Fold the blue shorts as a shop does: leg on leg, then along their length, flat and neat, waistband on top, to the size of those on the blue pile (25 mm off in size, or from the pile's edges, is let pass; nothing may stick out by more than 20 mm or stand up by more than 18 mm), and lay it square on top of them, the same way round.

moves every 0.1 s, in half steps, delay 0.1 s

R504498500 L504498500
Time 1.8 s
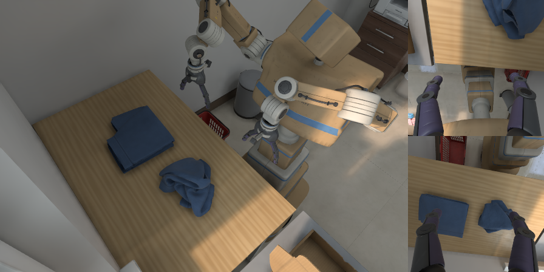C554 R501713456500600500573500432126t500426646i500574647e514637510 L564726401500600500427500568126t500575646i500426647e617646385

B503498497
B511491489
R500498500 L500498500 B521483480
R494500501 B529477472
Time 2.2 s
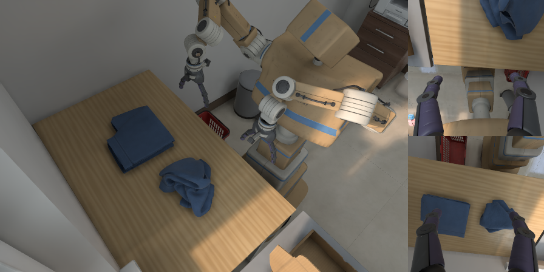C554 R498713458500600500572500431126t500426646i500574647e512637511 L560726402500600500428500570126t500575646i500426647e614646385

B533473468
B533473468
B530476471
B522482478
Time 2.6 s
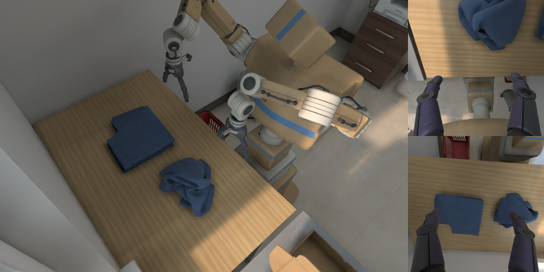C554 R478714467501600500565499424126t500426646i500574647e500637518 L535727406501600500435500576126t500575646i500426647e589646384

B512490488
hold
hold
hold
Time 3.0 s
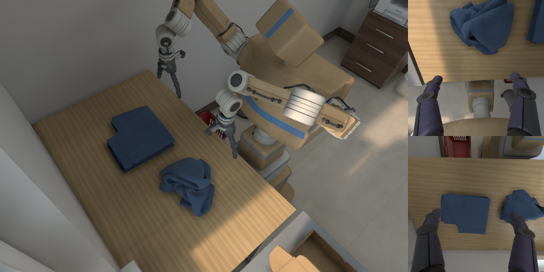C554 R474713471500600500563500422126t500426646i500574647e495637522 L529726407500600500437500578126t500575646i500426647e579645383

hold
hold
hold
hold
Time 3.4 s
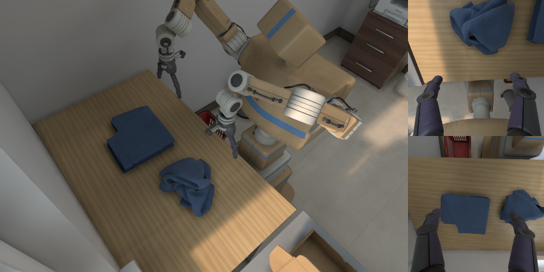C554 R473714471501600500563499422126t500426646i500574647e494637522 L528727408500600500437500578126t500575646i500426647e578646384

L503500497t500499500i500501500
L490510478497500508500t500496501i500506502
L477522460495500513500t500485505i500522506
R502498499 L470528450494500516500t500495500i500504500
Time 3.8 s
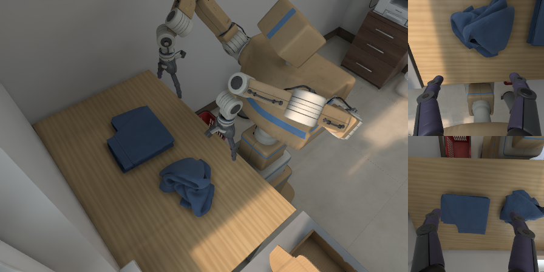C554 R474713471501600500563500422126t500426646i500574647e494637522 L527728404497600499437499578126t500572647i500429648e578646383

L469530448494500516500t500493499i500505498
L471528452494500516500t500499500i500503500
L472528449494500516500t500501499i500497498
L473526451494500516500t500500499i500500499
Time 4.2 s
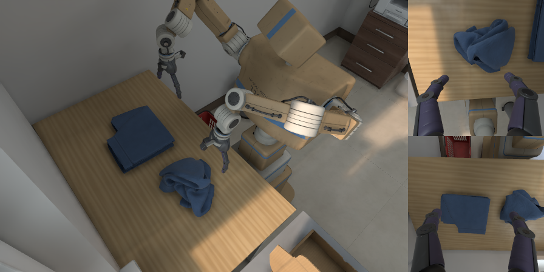C554 R473713471501600500563500422126t500426646i500574647e494637522 L519735393486599495438496578108t500564648i500439649e578650377

L470528450492500517500t500493498i500505498
L470528450492500517500t500490499i500508499
L470528450495500518500t500493500i500509501
L470528450495500518500t500500499i500502500
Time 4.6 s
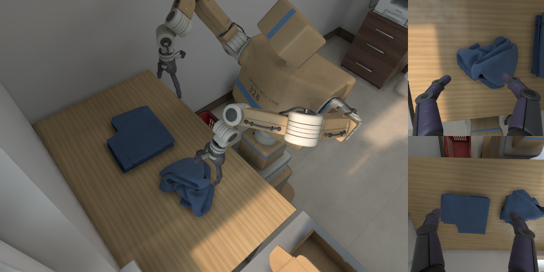C554 R473713471501600500563500422126t500426646i500574647e494637522 L512742382475596490438492578096t500557646i500444647e578655372

L470528450492500517500t500494500i500509500
L472530449492500517500t500493500i500507499
L470528450494500516500t500490500i500509499
L470528450495500518500t500492500i500503500
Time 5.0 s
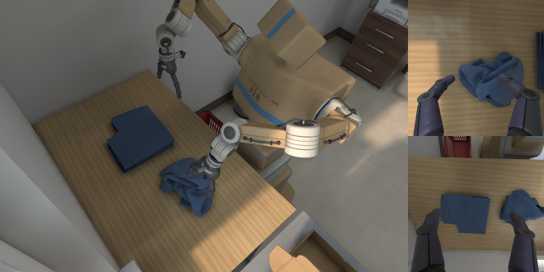C554 R473713471501600500563500422126t500426646i500574647e494637522 L505748371464592486440489579082t500551646i500452647e578661367

L474526453494500516500t500494500i500504500
L484516470496500511500t500496500i500515499
Lt500502500i500503500
Lt500500499
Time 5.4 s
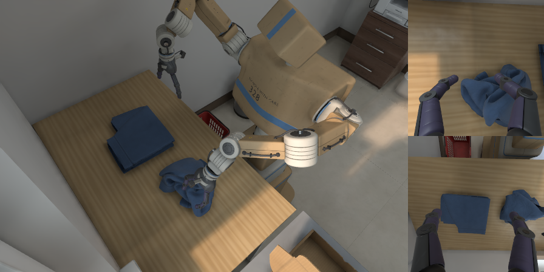C554 R473713471501600500563500422126t500426646i500574647e494637522 L499753363457589483441486579066t500544646i500461647e578667363

Lt500499500
Lt500499500i500497500
hold
L504496500
L506494499
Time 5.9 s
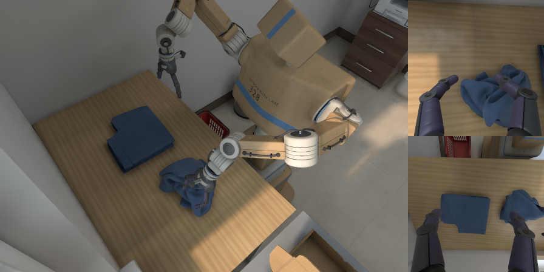C554 R473713471501600500563500422126t500426646i500574647e494637522 L499753363456588483441486579069t500544646i500458647e578667363

hold
hold
hold
L494522507498492496500t500496500i500506500
L488546512498486490500t500486498i500520497
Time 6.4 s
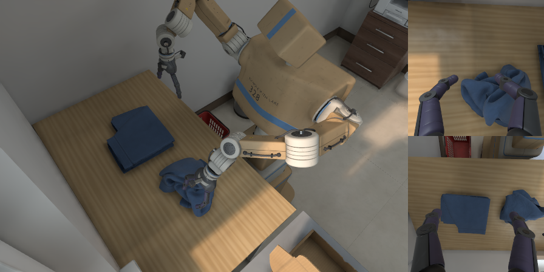C554 R473713471501600500563500422126t500426646i500574647e494637522 L500753363456588483441486579070t500544646i500457647e579666363

L483556515499484487500t500495500i500505500
L483556515499482487500t500495500i500503500
L484556514498482490500
L486552513498484490500e460576565
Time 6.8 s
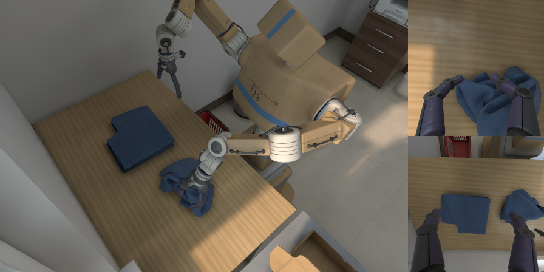C554 R473713471501600500563500422126t500426646i500574647e494637522 L496764366467592478431492572052t500536646i500467646e569676373

L493530508499490494500e479570541
L502510504e494548511
Le500538496
L505498497e503536497
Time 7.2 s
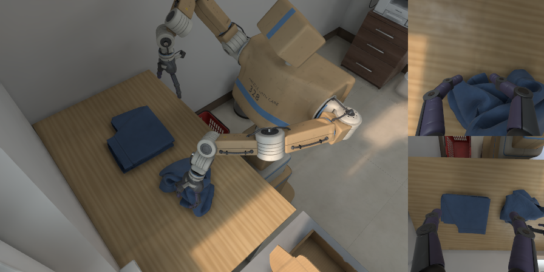C554 R473713471501600500563500422126t500426646i500574647e494637522 L494772368473593475425496566051t500534646i500467646e564688380

Le501532502
Le500526504
Le503526501
Le504526498
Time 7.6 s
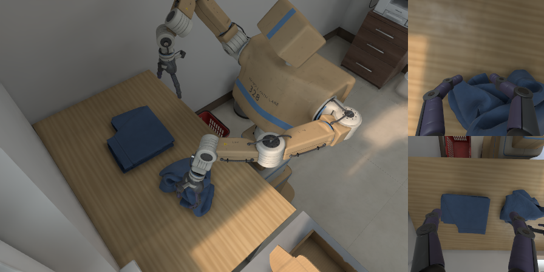C554 R473713471501600500563500422126t500426646i500574647e494637522 L494772367473593475425496566051t500534646i500467646e564694379

Le503526501
Le503526501
Le504528500
L505498502e507532497
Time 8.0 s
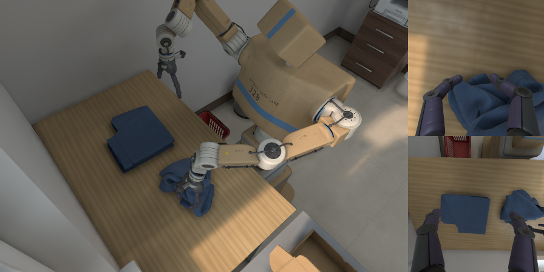C554 R473713471501600500563500422126t500426646i500574647e494637522 L494772367473593475425496566051t500534646i500467646e565700378

Le506528499
Le508534498
L499508503499496498500t500497500i500505500e500524515
L491534509499490494500t500485497i500521495e483500545
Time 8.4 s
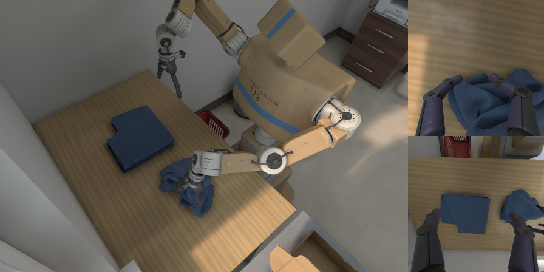C554 R473713471501600500563500422126t500426646i500574647e494637522 L494772367473593475425496566051t500534646i500467646e567707378

L490544511498488492500t500495499i500508499e477488555
L499536507t500482495i500525492e489502534
L507528506t500506502i500491503e502516508
L508526503i500489503e507524501
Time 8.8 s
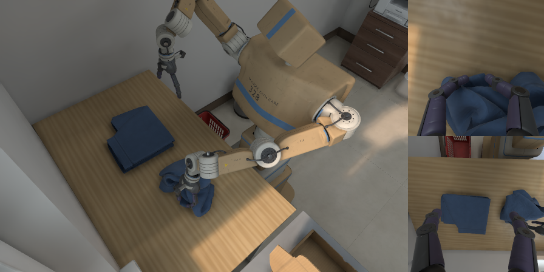C554 R473714471501600500563500422126t500426646i500574647e494637522 L492780369480594473421501562026t500524644i500481644e564707386

L508524503
L505516502
L503512503e503514503
L503508503e504514500
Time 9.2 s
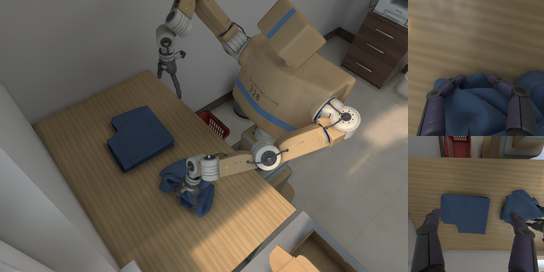C554 R473713471501600500563500422126t500426646i500574647e494637522 L493786370479594473421500561042t500530646i500471647e565711386

L506506499i500499500
Li500499500
hold
hold
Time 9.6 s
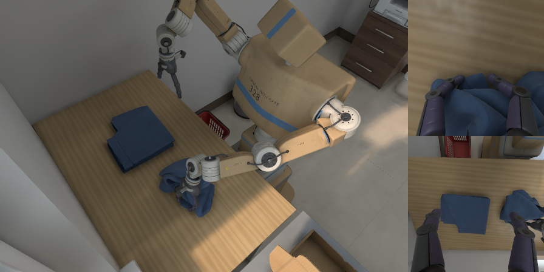C554 R474713471501600500563500422126t500426646i500574647e494637522 L493787370479594473421500562043t500530646i500470646e566713386

L508506503
L511508504
L511510504i500499501
L511512506
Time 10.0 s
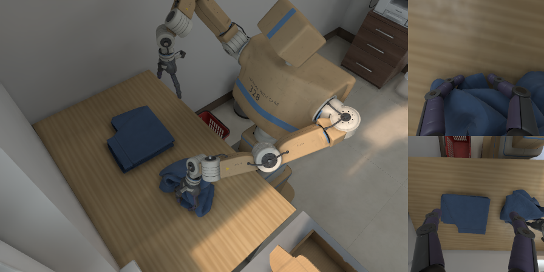C554 R473713471501600500563500422126t500426646i500574647e494637522 L493787370478594473421500561043t500530646i500470646e566714385

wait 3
Lt500501500
hold
Lt500502501
hold
Lt500499500i500502500
L510510502t500485496i500523494
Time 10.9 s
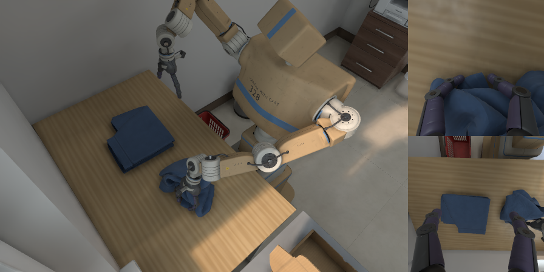C554 R474713471501600500563500422126t500426646i500574647e494637522 L493787370478594472421500561043t500530646i500470646e566714385

Lt500472490i500540483
Lt500465485i500547475
Lt500472487i500534480
Lt500483494i500519492
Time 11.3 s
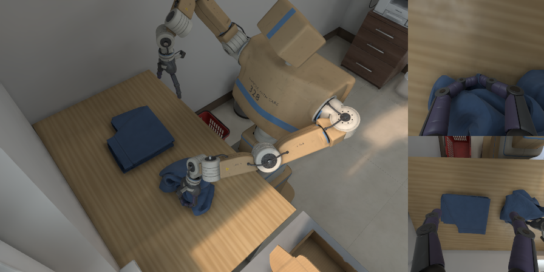C554 R473713471501600500563500422126t500426646i500574647e494637522 L493788371479594473421500562000t500511640i500496638e567714385

Lt500486495i500516494
Lt500493499i500507499
Lt500508505i500484508
L508504498t500510505i500481508
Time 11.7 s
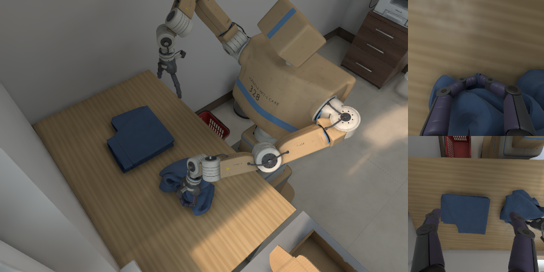C554 R474713471501600500563500422126t500426646i500574647e494637522 L493788371478594473421500562000t500511642i500496640e567714385

Lt500504503i500494504
Lt500495499i500510497
Lt500486493i500523489
Lt500476486i500535477
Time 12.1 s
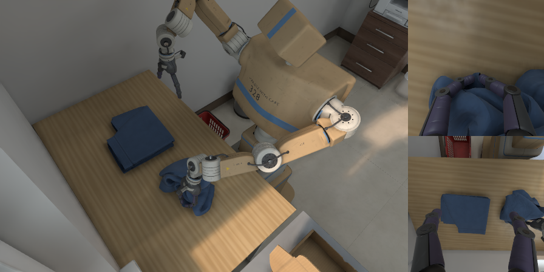C554 R473713471501600500563500422126t500426646i500574647e494637522 L493787371478594473421500562001t500511644i500493643e567714385

Lt500474484i500536474
hold
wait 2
Lt500474484
hold
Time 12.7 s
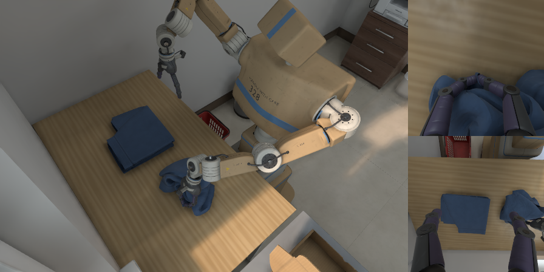C554 R473713471501600500563500422126t500426646i500574647e494637522 L493787371478594473421500562000t500509643i500496642e567714385

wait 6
L508494494497500503500
L508486488496500506500
L506478484495500509500
L507472486498500510500t500476486i500532477
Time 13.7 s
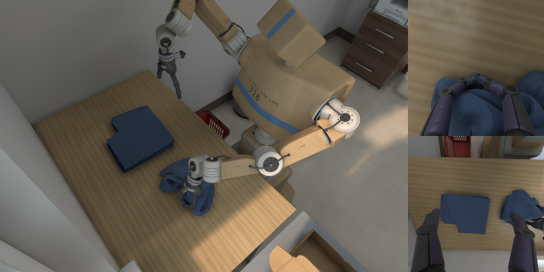C554 R473713471501600500563500422126t500426646i500574647e494637522 L493786369476593471421499562000t500509643i500496642e568716383

L517462490503498516500t500481490i500526484
L528452489509496520500t500487494i500518490
L535448486513494523500i500518491
L535446486515494522500t500483492i500522487
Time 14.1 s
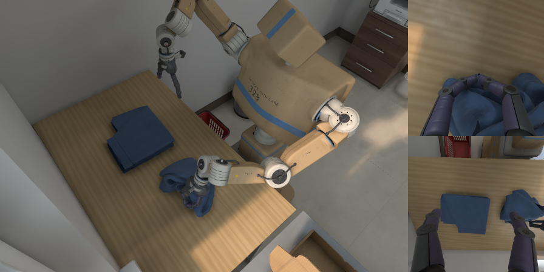C554 R473713471501600500563500422126t500426646i500574647e494637522 L496778367465590473421487560000t500509643i500496642e575721374

L533444485514494525500t500480489i500526483e537510456
L531442486514494525500t500476487i500531479e541468422
L538444487513494523500t500474484i500534474e547452412
L541450488516494519500t500473483i500536472e550464431
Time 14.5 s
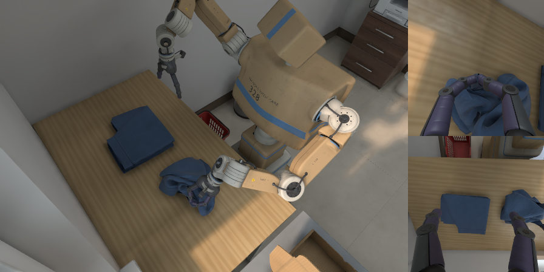C554 R473713471501600500563499422126t500426646i500574647e494637522 L502766364449584479423467555000t500509644i500496643e584723363

L535448495519490518500e542470448
L533446500522486514500t500473483e534458454
L534446502523486511500i500537471e533454456
L532446503523486511500e533456461
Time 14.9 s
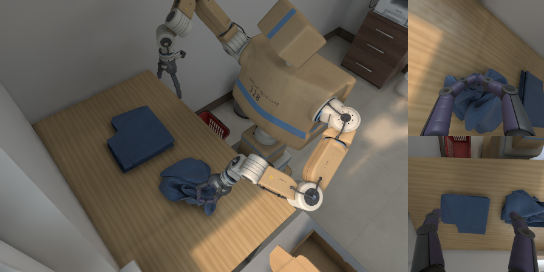C554 R474713471501600500563500422126t500426646i500574647e494637522 L510756363441579485424451543000t500507643i500496643e594716350

L533446505525486511500e534456464
L532446503523486511500i500538470e538454467
L532446503523486511500t500474483e544452466
L533446505523486511500i500539469e544452471
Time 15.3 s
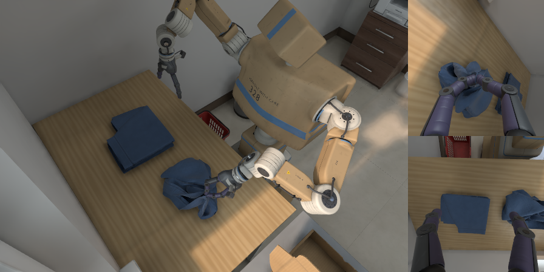C554 R474713471501600500563500422126t500426646i500574647e494637522 L516745364435575491426439526000t500506643i500495645e601707342

L534446506523486511500i500540468e546452475
L535446504523486511500i500541466e549454477
L533448505524486513500e552454483
L532448503523486511500t500476485i500542466e552462483
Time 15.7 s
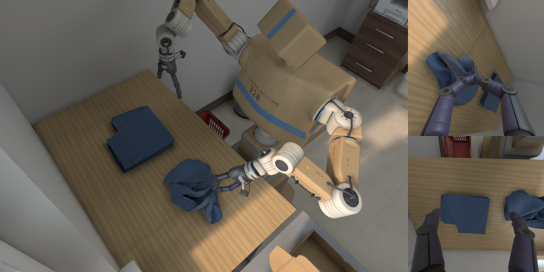C554 R474713471501600500563500422126t500426646i500574647e494637522 L522735365430571495429430510000t500504642i500493646e611696337

L527450505522484510500e537464490
L519456509523484507500e526464495
L514456511522484505500
L516458510522484505500t500476484
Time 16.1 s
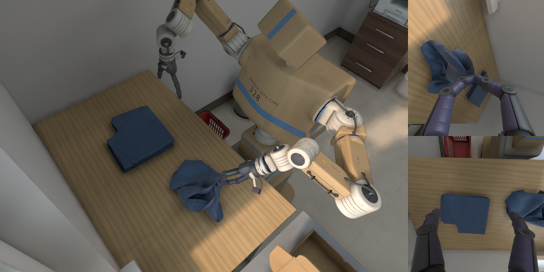C554 R474713471501600500563500422126t500426646i500574647e494637522 L527725366425566498435425487000t500504642i500493646e620688334

L516460510520484506500
L515460509520482506500e513474500
L516456510520482506500e514464502
L516456510520484506500i500543465e514470502
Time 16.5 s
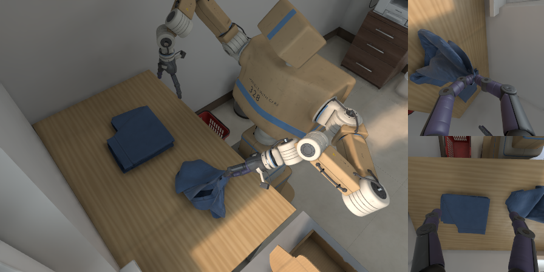C554 R474713470501600500563500422126t500426646i500574647e494637522 L530717368422563498441426467000t500504642i500493646e623682334

L516456510522484505500
L516460510522484505500
L516460510520482506500e512474503
L515462509520484504500e516468506
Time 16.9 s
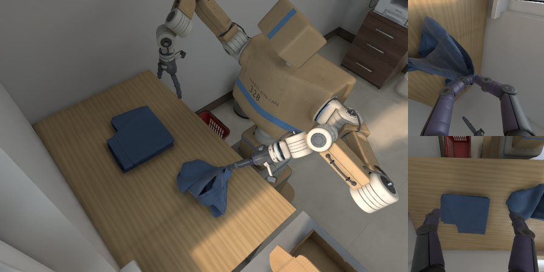C554 R474713470501600500563500422126t500426646i500574647e494637522 L533708370420559498450430449000t500504642i500493646e626677335

L510474508512490503500e509478505
L504488505e503492501
Li500544464
Lt500478486i500545463
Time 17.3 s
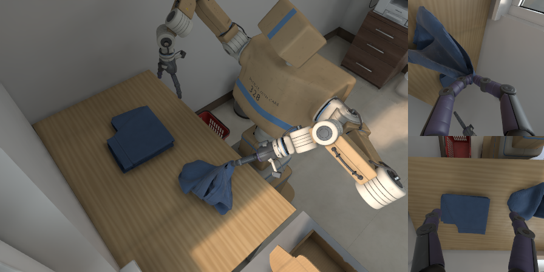C554 R474713471501600500563500422126t500426646i500574647e494637522 L534704371418558497455433441000t500502641i500492647e628672336

hold
hold
hold
L503496501
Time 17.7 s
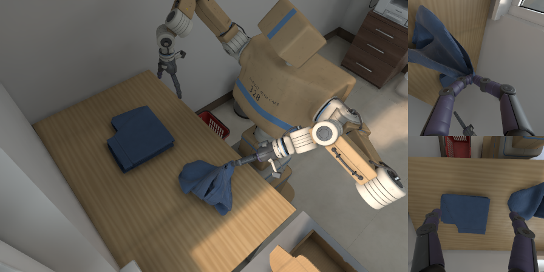C554 R474713471501600500563500422126t500426646i500574647e494637522 L534704371418558498454433441000t500501641i500492647e628672336

L503492501
Re496498495 L501488502e495500498
Re494494496 L502486504e493500499
R503500501e492492497 L502484504e495496498
Re489492496 L503482503e495492498
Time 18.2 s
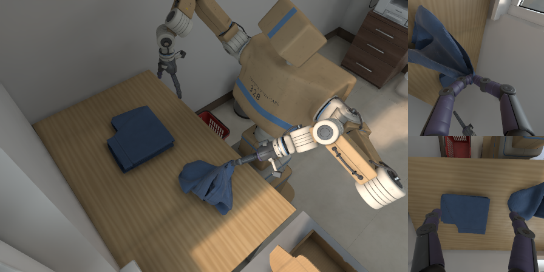C554 R474713470501600500563500422126t500426646i500574647e494636522 L534702371418558498454433441000t500501641i500491647e627671336

Re489490496 L503478501e496490500
Re489488496 L501474502e496486500
Re489488496 L502470504e496482500
Re488486497 L503468503e496480500
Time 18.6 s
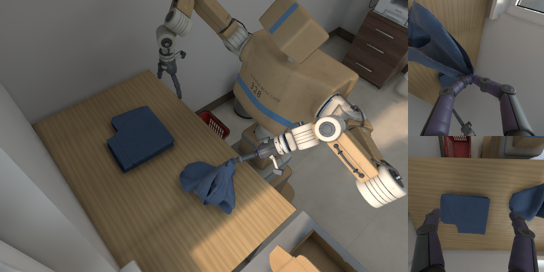C554 R474714470500600500563500422126t500426646i500574647e492634522 L534699370419558498454433441000t500501641i500491647e627668336

Re487484495 L503466501e497478499
Re485482496 L503464501e497474499
R501500502e484482494 L503462501e497472499
Re484480494 L502458504e496470500
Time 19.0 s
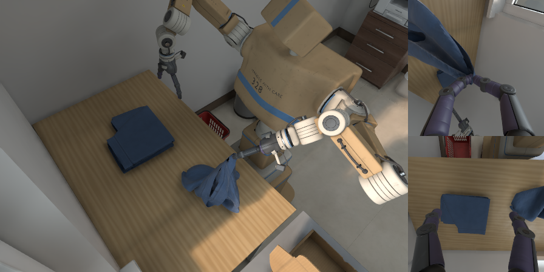C554 R474714470501600500563500422126t500426646i500574647e490630522 L534692371419558498454433441000t500501641i500491647e626663336

Re486480493 L502458504e496468500
Re486478493 L503456501e497466499
Re485478491 L503454501e497466499
Re485478491 L503452501e496464500
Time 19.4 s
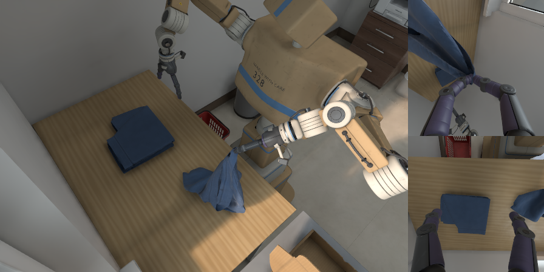C554 R474714471501600500563500422126t500426646i500574647e487626521 L534683371418558497454433441000t500501641i500491647e625656336

Re485480491 L503452503e496464500
Re484480490 L502452504e496462500
Re484480490 L502450504e496460500
Re486480489 L503450503e496462500
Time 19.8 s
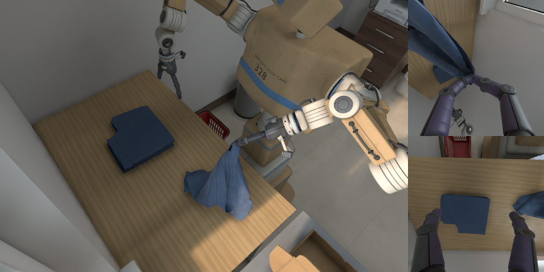C554 R474714471501600500563500422126t500426646i500574647e484621520 L534674371418558497454433441000t500501641i500491647e625647336

Re488480488 L503450503e496462500
Re488482488 L503452501e497462499
Re488482488 L503452501e497462499
Re488484488 L503454501e497466499
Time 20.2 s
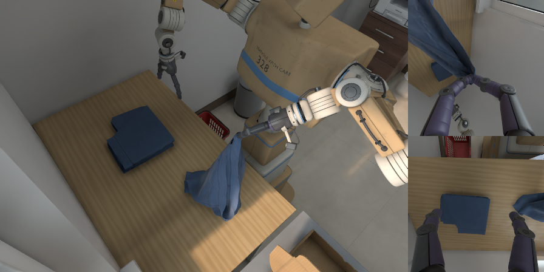C554 R474714470501600500563500422126t500426646i500574647e481617518 L534664371418558498454433441000t500501641i500491647e624638336

Re488482488 L503456503e496466500
Re489482485 L503456503e496464500
R503496501e489482485 L502454504e496462500
Re489484485 L502452504e496462500
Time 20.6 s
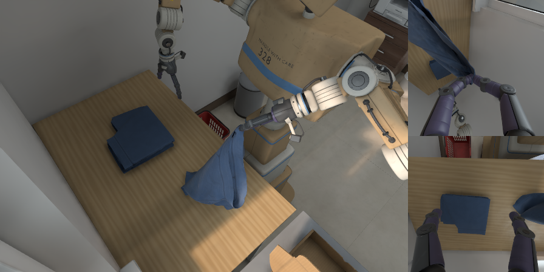C554 R474714471501600500563500422126t500426646i500574647e479613516 L534656370419558497454433441000t500501641i500491647e624630336

Re490486487 L503456503e497466499
Re491486486 L503456501e497466499
Re491486486 L503458501e497468499
Re491486486 L503460503e497468499
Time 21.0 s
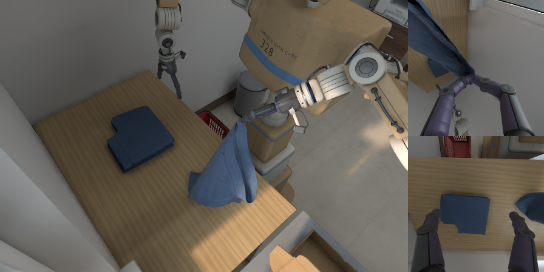C554 R474714470501600500563500422126t500426646i500574647e477609513 L534646370418558497454433441000t500501641i500491647e623622336

Re493486485 L503462503e497470499
Re494488487 L503466503e497474499
Re494488487 L503468503e497476499
Re495490489 L502470504e496478500
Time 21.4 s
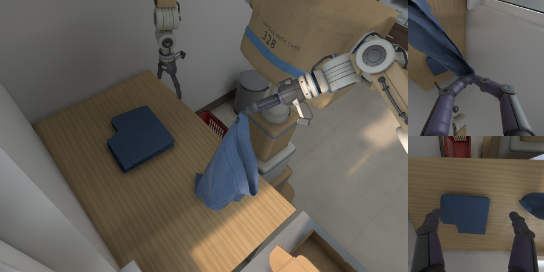C554 R474714470501600500563500422126t500426646i500574647e475606511 L534639370419558497454433441000t500501641i500491647e623615336

R503496503e496492491 L502472504e496482500
Re498494492 L503476503e497486499
Re498496492 L503478503e497490499
Re499496494 L503482501e497492499
